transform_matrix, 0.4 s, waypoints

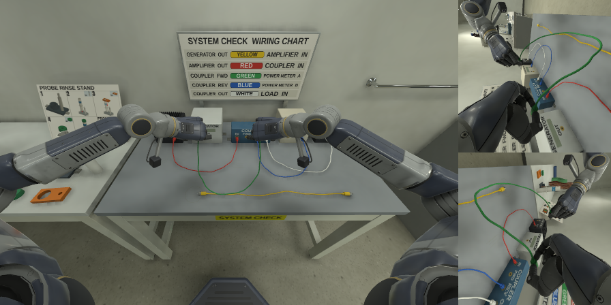R 573 -111 201, 71 0 -70, 0 100 0, 3, tips 18 33 107, 18 57 109, 7 45 63, -10 42 56, -22 41 51. L 572 115 201, 71 0 -71, 0 100 0, 3, tips 18 -34 106, 18 -58 108, 7 -45 62, -10 -43 56, -22 -41 51. Base. Head 0 44. Camera 116 2 563, 72 0 -70, 0 -100 0
right matrix: -0.705 -0.005 0.710 0.573 -0.006 1.000 0.001 -0.111 -0.710 -0.003 -0.705 0.201; gripper: 0.003; thumb: 0.018 0.033 0.107; index: 0.018 0.057 0.109; middle: 0.007 0.045 0.063; ring: -0.010 0.042 0.056; little: -0.022 0.041 0.051
left matrix: -0.707 -0.001 0.707 0.572 -0.001 1.000 0.000 0.115 -0.707 -0.001 -0.707 0.201; gripper: 0.003; thumb: 0.018 -0.034 0.106; index: 0.018 -0.058 0.108; middle: 0.007 -0.045 0.062; ring: -0.010 -0.043 0.056; little: -0.022 -0.041 0.051
base: 0.000 0.000 0.000
head: 0.001 0.767

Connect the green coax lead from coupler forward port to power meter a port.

right matrix: -0.704 -0.006 0.710 0.572 -0.007 1.000 0.002 -0.112 -0.710 -0.003 -0.704 0.201; gripper: 0.000; thumb: 0.019 0.045 0.100; index: 0.021 0.045 0.101; ring: -0.011 0.042 0.056; little: -0.021 0.041 0.051
left matrix: -0.708 -0.002 0.707 0.572 -0.002 1.000 0.001 0.115 -0.707 0.000 -0.708 0.201; gripper: 0.000; thumb: 0.018 -0.038 0.104; index: 0.019 -0.053 0.105; ring: -0.010 -0.042 0.056; little: -0.021 -0.041 0.052
base: 0.033 -0.104 -0.003
